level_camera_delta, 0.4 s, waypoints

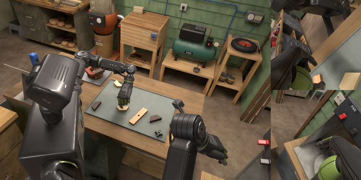R 252 561 312, 0 100 0, 98 0 19, 96, tips 15 -12 123, 21 106 124, 4 106 125, -13 107 122, -28 104 102. L -9 875 825, 14 99 -9, 43 2 90, 28, tips 15 -17 124, 15 -76 125, 7 -44 74, -10 -41 66, -21 -39 59. Base. Camera 991, 5 67 74, 100 -7 0

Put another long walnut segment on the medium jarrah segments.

R500500500500500500500 L618521470498445489501t500500500i500500500m500500500r500500499l500500500 B500500500
